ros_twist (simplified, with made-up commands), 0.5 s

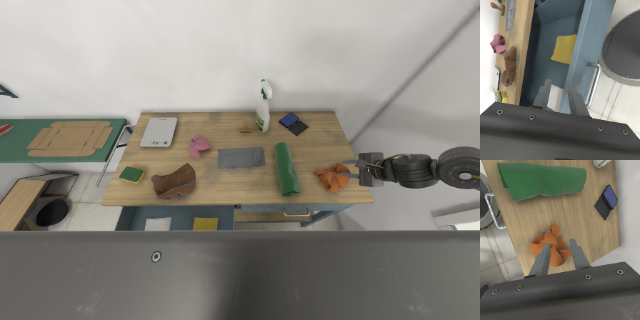R 411 -416 1020, 49 21 -85, 87 0 50, 38. L 43 294 876, 72 -25 -65, -67 -1 -74, 33. Base. Head 0 59. Camera 117 -1 1574, 52 0 -86, 0 -100 0

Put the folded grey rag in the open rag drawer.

right_twist: {linear: {x: 0.000, y: 0.000, z: 0.000}, angular: {x: 0.00, y: 0.00, z: 0.00}}
right_gripper: {position: 0.038}
left_twist: {linear: {x: 0.238, y: 0.007, z: 0.018}, angular: {x: 0.00, y: 0.00, z: 0.00}}
left_gripper: {position: 0.033}
cmd_vel: {linear: {x: 0.000, y: 0.000}, angular: {z: 0.000}}
head: {pan: 0.00, tilt: 0.00}
